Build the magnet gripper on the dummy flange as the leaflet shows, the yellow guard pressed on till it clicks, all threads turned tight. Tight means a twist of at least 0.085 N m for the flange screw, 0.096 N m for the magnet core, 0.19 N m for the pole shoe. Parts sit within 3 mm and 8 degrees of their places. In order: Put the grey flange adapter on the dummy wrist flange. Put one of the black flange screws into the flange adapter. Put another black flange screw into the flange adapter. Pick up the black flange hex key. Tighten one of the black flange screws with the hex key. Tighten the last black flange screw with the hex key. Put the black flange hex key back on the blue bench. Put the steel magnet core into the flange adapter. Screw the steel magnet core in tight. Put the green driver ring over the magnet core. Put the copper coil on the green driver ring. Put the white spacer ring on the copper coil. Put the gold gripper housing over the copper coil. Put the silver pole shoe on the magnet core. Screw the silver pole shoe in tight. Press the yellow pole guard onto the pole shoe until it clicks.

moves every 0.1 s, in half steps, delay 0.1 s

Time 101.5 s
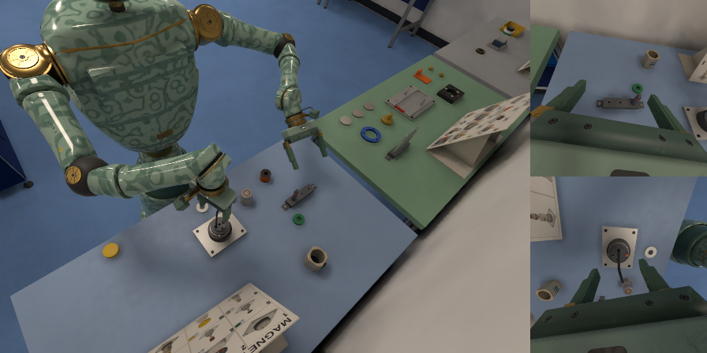C554 R481670339500600500416500554069e412636340 L555674393542558430414500449110e529639503

R500500500
hold
hold
hold
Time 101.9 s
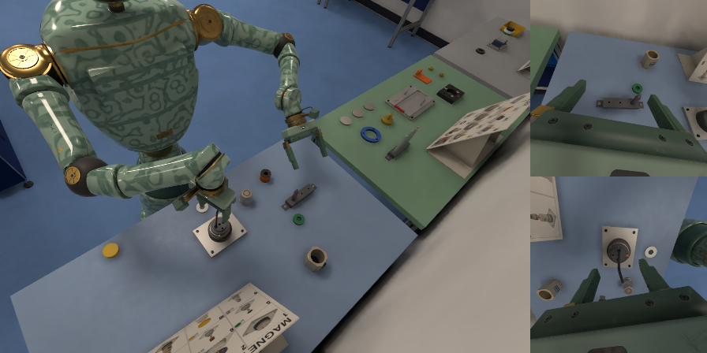C554 R481670339500600500416500554069e412636340 L555674393542558430414500449110e529639503

R501510503500498500492
R502524505500498500473
R502542507500496500500
R502552507500496500500
